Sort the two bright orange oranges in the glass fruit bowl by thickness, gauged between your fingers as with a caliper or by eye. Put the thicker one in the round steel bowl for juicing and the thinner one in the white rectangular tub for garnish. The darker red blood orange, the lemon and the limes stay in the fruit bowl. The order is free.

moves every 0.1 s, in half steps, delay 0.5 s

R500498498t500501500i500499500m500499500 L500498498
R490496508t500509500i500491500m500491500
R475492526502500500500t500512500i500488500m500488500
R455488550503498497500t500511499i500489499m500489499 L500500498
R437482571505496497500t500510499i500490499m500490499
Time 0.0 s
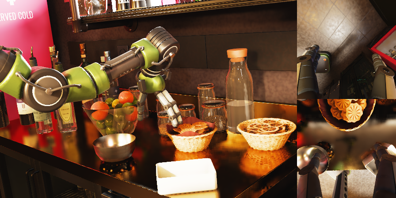C513 R499579526509599507574498433126t500425646i512574647m488574647e434537467 L166579570494600508517493598126t500575645i512426647m488426647e223549488

R423478588505496495500t500501500i500499500m500499500
R414476596507496494500t500511501i500492501m500492501
R411474601507496494500t500505500i500495500m500495500
R409474603509494494500t500509501i500493501m500493501
R409474603511494494500t500521499i500483500m500483500
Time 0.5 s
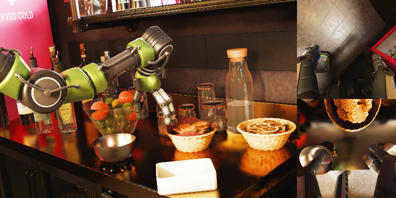C513 R495578531510599508574498433105t500438646i512560647m488560647e432538468 L166579569494600508517493598126t500575645i512426647m488426647e223549488

R407474603510492492500t500499500i500500499m500500499
R407474603512492491500t500493499i500504499m500504499
R407474603512492491500
R409476603514492491500
R412478605514492489500
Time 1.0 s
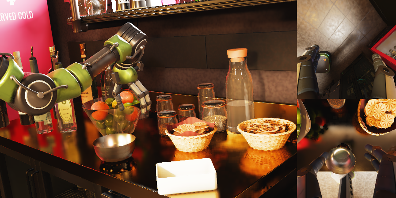C513 R478573551513598513577498436086t500449646i512552647m488552647e423541476 L166579570494600508517493598126t500575645i512426647m488426647e223549488

R417482599514492489500
R424484594512494489500
R435488579510494492500
R448490562
R466492540505496497500
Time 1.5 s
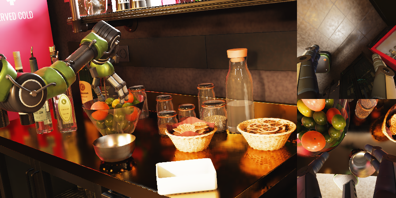C513 R459568573519596521580498440089t500446646i512552647m488552647e414541484 L166579570494600508517493598126t500575645i512426647m488426647e223549488

R482496520
hold
hold
hold
hold
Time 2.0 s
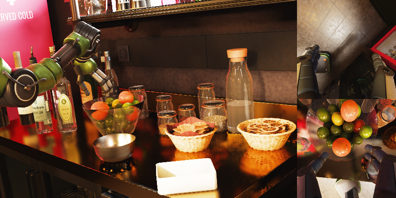C513 R445566591524593529582497443089t500446645i512552647m488552647e407539491 L166579570494600508517493598126t500575645i512426647m488426647e223549488

hold
R503498495
R503498493
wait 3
R502502498
R502518502
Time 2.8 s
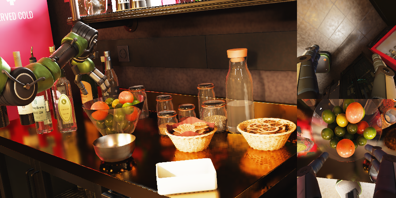C513 R444565593524592530583497444089t500446645i512552647m488552647e406538493 L166579570494600508517493598126t500575645i512426647m488426647e223549488

R505538505
R508558509
R508570510
R510568508
R508560507
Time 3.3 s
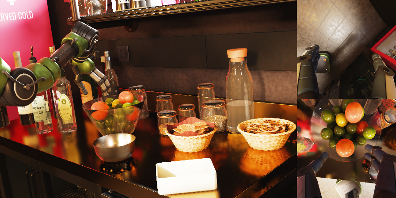C513 R444566592524592530583497444089t500446645i512552647m488552647e406538492 L166579570494600508517493598126t500575645i512426647m488426647e223549488

R507548505
R505538503
R504524501
hold
R502502498
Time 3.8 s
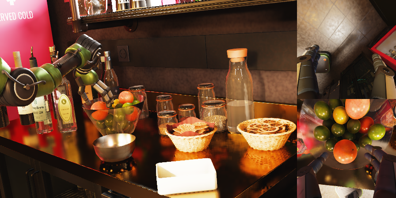C513 R445577595524593530583497444089t500446645i512552647m488552647e406538492 L166579570494600508517493598126t500575645i512426647m488426647e223549488

hold
hold
Rt500509500i500491500m500491500
Rt500512500i500488500m500488500
Rt500512500i500488500m500488500
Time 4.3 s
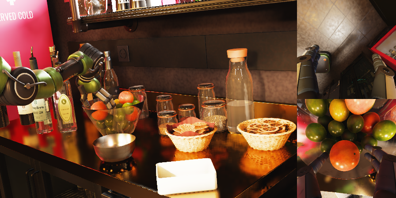C513 R446584596524593530583497444089t500446645i512552647m488552647e407538493 L166579570494600508517493598126t500575645i512426647m488426647e223549488

Rt500512500i500488500m500488500
Rt500501500i500499500m500499500
Rt500503500i500499500m500499500
Rt500509499i500497499m500495499
Rt500513498i500493499m500492499
R501492496
R499478494t500515498i500489499m500488499
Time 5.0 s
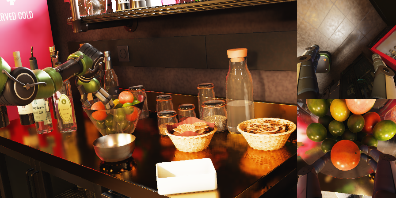C513 R446584596524592530583497444066t500457646i512539647m488539647e406538493 L165579570494600508517493598126t500575645i512426647m488426647e223549488

R498456488
R496430480i500488499m500487499
R500418459500502500500
R511414426m500488498
R525430397498504502500
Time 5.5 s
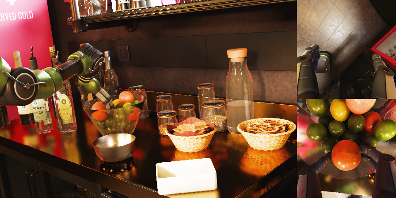C513 R446584596524592530583497444062t500459645i512538646m488539646e406538493 L166579570494600508517493598126t500575645i512426647m488426647e223549488

R541454373499506504500
R550482361497508505500
R556502357497508505500
R556520359497508505500
R554534362499506504500
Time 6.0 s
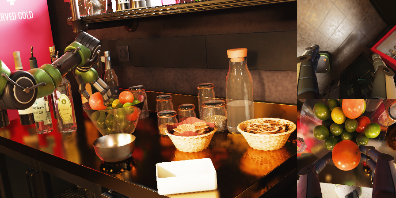C513 R446572590524592530582497443060t500460645i512537647m488538647e406541490 L166579570494600508517493598126t500575645i512426647m488426647e223549487

R549552373499506504500
R540566391499506504500
R530572418
R519570447
R510552469498502500500
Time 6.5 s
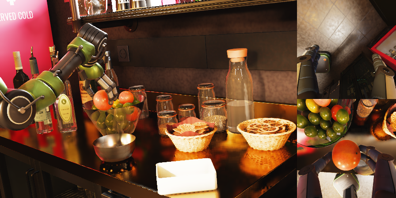C513 R455568564523593528580498439060t500460645i512537647m488538647e408550475 L166579569494600508517493598126t500575645i512426647m488426647e223549488

R503530485
hold
R499502496
L499498496
hold
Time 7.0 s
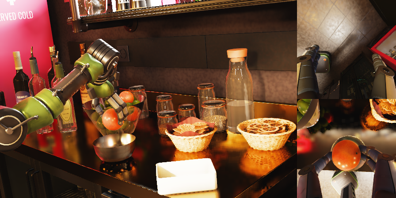C513 R463581544521594526578500437060t500460645i512537647m488538647e406557462 L166579569494600508517493598126t500575645i512426647m488426647e223549488

hold
hold
hold
R498494498
hold
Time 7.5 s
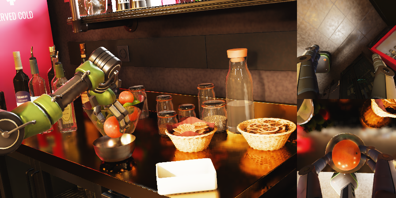C513 R464585542521594526577500436060t500460645i512537647m488538647e405558461 L166579570494600508517493598126t500575645i512426647m488426647e223549488

hold
R500496498
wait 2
R499516496
R497536495
R494556493
R497564495
R497560495
R499552496
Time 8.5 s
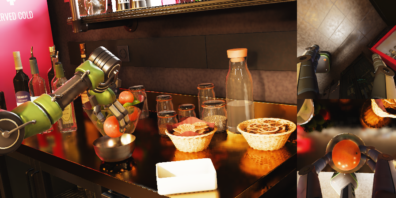C513 R464585542521594526577500436060t500460645i512537647m488538647e405558461 L166579570494600508517493598126t500575645i512426647m488426647e223549488

R499540496
R500528498
R500516498
hold
hold
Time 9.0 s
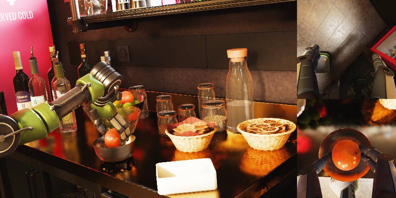C513 R463597542521594525577500436060t500460645i512537647m488538647e403560459 L166579570494600508517493598126t500575645i512426647m488426647e223549488

hold
hold
Rt500510500i500492499m500491499
Rt500503500i500497500m500497500
R500500498t500499500i500501500m500501500
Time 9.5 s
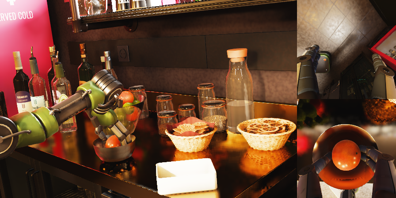C513 R463601542522594526577500436060t500460645i512537647m488538647e402560458 L166579569494600508517493598126t500575645i512426647m488426647e223549488

R500498498t500498500i500502500m500502500
R500496498t500497500i500503500m500503500
R502492498t500496500i500504500m500504500
R502480498t500493500i500509500m500509500
R502460498t500496500i500507500m500509500
R500432502m500509499
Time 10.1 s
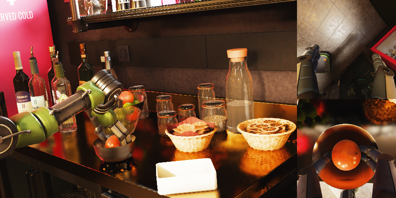C513 R463601542522594526577500436063t500458645i512538647m488539647e402560458 L166579569494600508517493598126t500575645i512426647m488426647e223549488

R502404512m500507499
R504388536504502499500m500501500
R505384560508506498500m500498500
R505396589512512498500m500497500
R504410607516516497500
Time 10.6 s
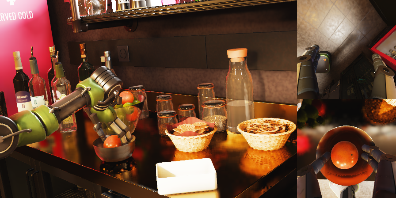C513 R463598542521594525577500436077t500452645i512546647m488546647e402560458 L166579570494600508517493598126t500575645i512426647m488426647e223549488

R506428623518520496500
R507442631519520494500
R508456635519520494500
R507466640519520494500
R508474642519520494500
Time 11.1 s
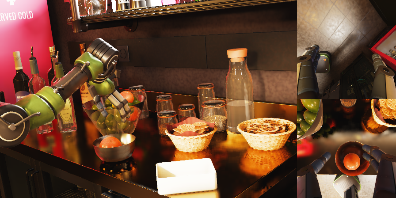C513 R464577553524593528574502433079t500452645i512547647m488548646e407556465 L166579569494600508517493598126t500575645i512426647m488426647e223549488

R508480642519520494500
R506484634517518494500
R505488622515516495500
R505490599511510496500
R506492574
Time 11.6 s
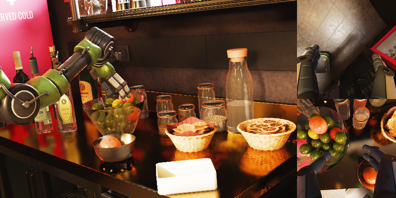C513 R465566580531588535565508424078t500452645i512547647m488548646e410547479 L166579570494600508517493598126t500575645i512426647m488426647e223549488

R505494544
hold
hold
hold
hold
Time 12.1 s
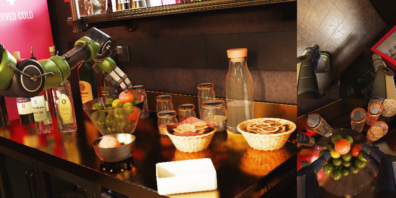C513 R467564606538584540556514418078t500452645i512547647m488548646e411533494 L166579570494600508517493598126t500575645i512426647m488426647e223549488

hold
hold
hold
hold
R501500496
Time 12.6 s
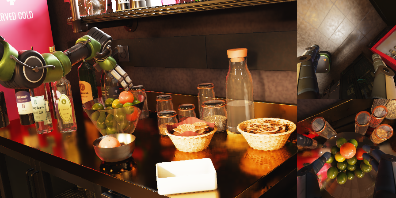C513 R467563610538583541556514418078t500452645i512547647m488548646e412528498 L166579569494600508517493598126t500575645i512426647m488426647e223549487

hold
hold
hold
hold
hold
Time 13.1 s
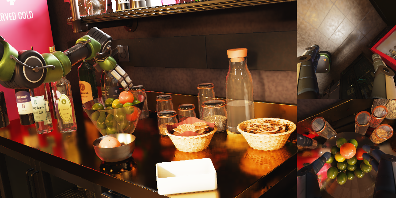C513 R467563610538583541556514418078t500452645i512547647m488548646e412528498 L166579570494600508517493598126t500575645i512426647m488426647e223549487

R504522501
R509544504
R512562510
R515566511
R512560510
R511548506
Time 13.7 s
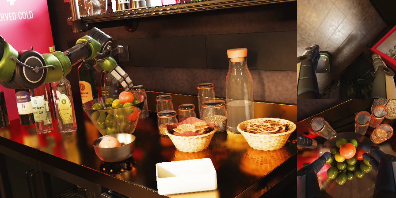C513 R467563610538583541556514418078t500452645i512547647m488548646e412528498 L166579570494600508517493598126t500575645i512426647m488426647e223549488

R506528501
hold
R499502496
hold
hold
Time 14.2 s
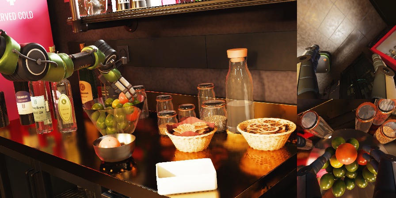C513 R470575613538583541556514418078t500452645i512547647m488548646e414524501 L166579570494600508517493598126t500575645i512426647m488426647e223549487

hold
R499498496
hold
R497496495
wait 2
R499498496
hold
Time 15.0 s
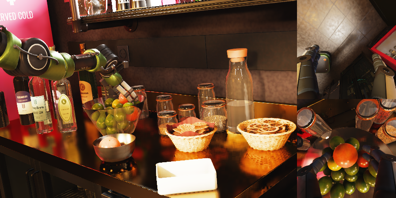C513 R470578613538583541556514418078t500452645i512547647m488548646e415521502 L166579570494600508517493598126t500575645i512426647m488426647e223549487

hold
hold
Rt500509500i500492500m500491500
Rt500513500i500488500m500487500
Rt500513500i500488500m500488500
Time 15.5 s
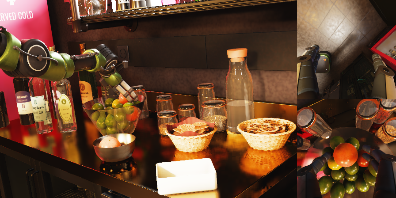C513 R470578613538583541556514418078t500452645i512547647m488548646e415522502 L166579569494600508517493598126t500575645i512426647m488426647e223549487

Rt500512500i500488500m500488500
Rt500499500i500488500m500488500
Rt500502500i500499500m500499500
Rt500509498i500498499m500498499
Rt500516497i500497499m500496499
R497490495t500513497i500494498m500494498
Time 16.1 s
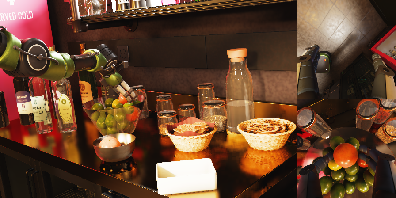C513 R470578613538583541556514418057t500462645i512537647m488537646e415521502 L166579570494600508517493598126t500575645i512426647m488426647e223549487

R496478491t500513497i500489498m500489498
R493458485t500512498i500488498m500488498
R489436476
R492422455502504502500
R502420424503508503500
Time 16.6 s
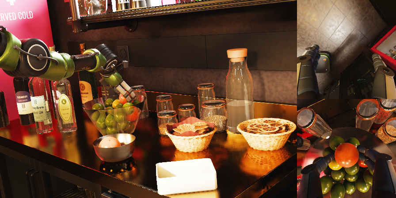C513 R470578613538583541556514418050t500466645i512533647m488534647e415521502 L166579570494600508517493598126t500575645i512426647m488426647e223549487

R518436392503518505500
R532458373506528509500
R544484362507536513500
R550500359509542514500
R552510360509546514500
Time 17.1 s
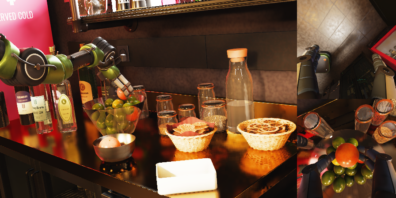C513 R469570610538583541556514418048t500468645i512532647m488533646e413528498 L166579570494600508517493598126t500575645i512426647m488426647e223549487

R554516360510548516500
R554518362510548516500
R554518360510550516500
R554516362509550514500
R553516362510548516500
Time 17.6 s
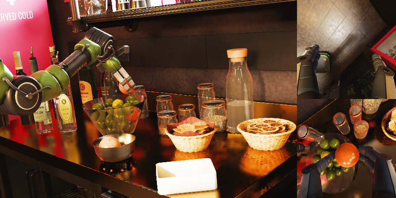C513 R476562584540584536536522409048t500467645i512532647m488533646e410547479 L166579569494600508517493598126t500575645i512426647m488426647e223549488

R553516362510548516500
R553518362510548516500
R553518362509548514500
R553516362509548514500
R554516362509548514500
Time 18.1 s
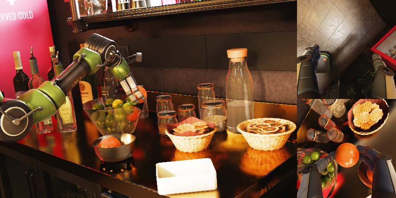C513 R486566559542586529504530405048t500468645i512532647m488533646e407555467 L166579569494600508517493598126t500575645i512426647m488426647e223549488

R554516362510548516500
R554518362510548516500
R553520362510548516500
R553528364507548515500
R551538366507546515500
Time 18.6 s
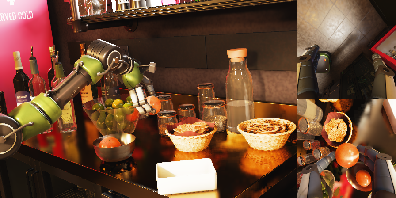C513 R496569531540589521469535412048t500468645i512532647m488533646e405560455 L166579569494600508517493598126t500575645i512426647m488426647e223549488

R546554378507540513500
R539568396506530509500
R528572420503520505500
R519568447
R510552469500506502500
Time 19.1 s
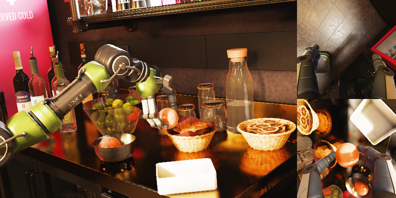C513 R507574503536592515438536430048t500468645i512532647m488533646e405562447 L166579569494600508517493598126t500575645i512426647m488426647e223549488

hold
hold
R500502498
hold
hold
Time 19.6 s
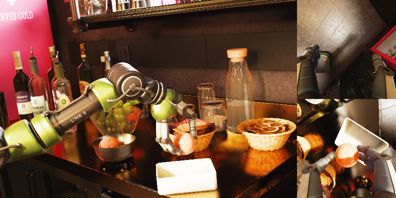C513 R515586484532594511423533445048t500468645i512532647m488533646e404563442 L166579569494600508517493598126t500575645i512426647m488426647e223548488

hold
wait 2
R500498500
hold
hold
R498522498
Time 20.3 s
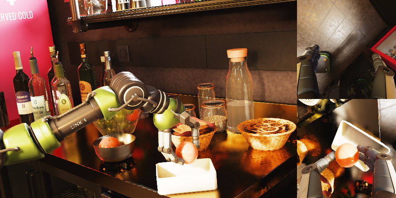C513 R515591482532594511422533446048t500468645i512532647m488533646e404563441 L166579569494600508517493598126t500575645i512426647m488426647e223548488

R498544498
R498562498
R498562498
R498554498
R500542498
R500524498
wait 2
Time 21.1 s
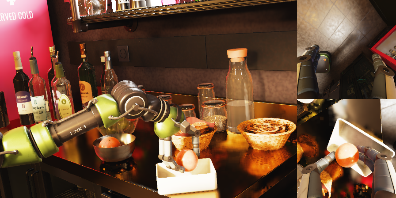C513 R515597482532594511422533446048t500468645i512532647m488533646e403563441 L166579569494600508517493598126t500575645i512426647m488426647e223549488

hold
hold
Rt500506499i500495499m500495499
R500502498t500499500i500500501m500500501
R500500498t500498500i500502500m500502500
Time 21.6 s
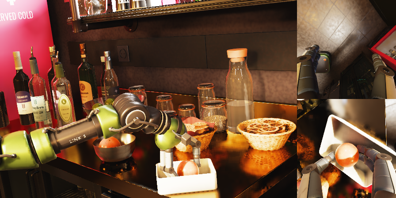C513 R515604482532594511422533446048t500468645i512532647m488533646e402564441 L166579569494600508517493598126t500575645i512426647m488426647e223548488

R500498498t500498500i500503500m500503500
Rt500497500i500504499m500504499
R502494498t500492500i500508500m500507500
R502480498
R500460498
R497432497
R493408495t500499501
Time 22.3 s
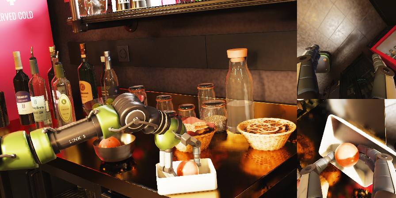C513 R515604482532594511422533446053t500465645i512535647m488535647e402564441 L166579569494600508517493598126t500575645i512426647m488426647e223548488

R479388490
R462380484
R446386477
R437402474
R440424476
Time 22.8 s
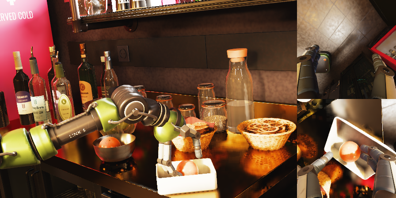C513 R515597482532594511422533446067t500457645i512542647m488541647e402564441 L166579569494600508517493598126t500575645i512426647m488426647e223548488

R451446480
R468468486
hold
hold
hold
